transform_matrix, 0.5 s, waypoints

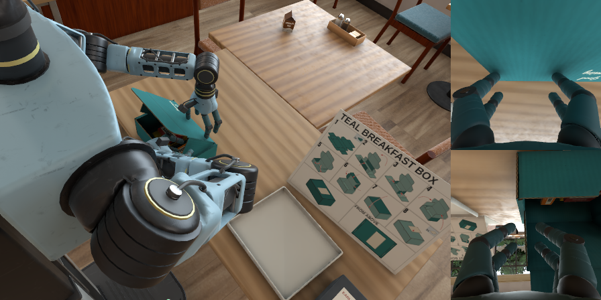R 347 76 141, 82 0 -58, 1 100 2, 30, tips 18 -23 131, 19 23 131, -19 23 131, -19 -23 131. L 470 136 132, -1 0 -100, 0 100 0, 80, tips 19 48 132, 19 -48 131, -19 -48 131, -19 48 131. Base. Camera 22 -367 899, 46 39 -80, 75 -65 11
right matrix: -0.576 0.010 0.817 0.347 0.021 1.000 0.003 0.076 -0.817 0.019 -0.576 0.141; gripper: 0.030; thumb: 0.018 -0.023 0.131; index: 0.019 0.023 0.131; middle: -0.019 0.023 0.131; ring: -0.019 -0.023 0.131
left matrix: -1.000 0.004 -0.007 0.470 0.004 1.000 0.004 0.136 0.007 0.004 -1.000 0.132; gripper: 0.080; thumb: 0.019 0.048 0.132; index: 0.019 -0.048 0.131; middle: -0.019 -0.048 0.131; ring: -0.019 0.048 0.131
base: 0.000 0.000 0.000

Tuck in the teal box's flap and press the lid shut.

right matrix: -0.683 0.004 0.731 0.322 0.093 0.992 0.081 -0.001 -0.725 0.123 -0.678 0.175; ring: -0.019 -0.023 0.132
left matrix: -1.000 0.003 -0.006 0.470 0.003 1.000 0.001 0.136 0.006 0.001 -1.000 0.132; thumb: 0.018 0.048 0.131
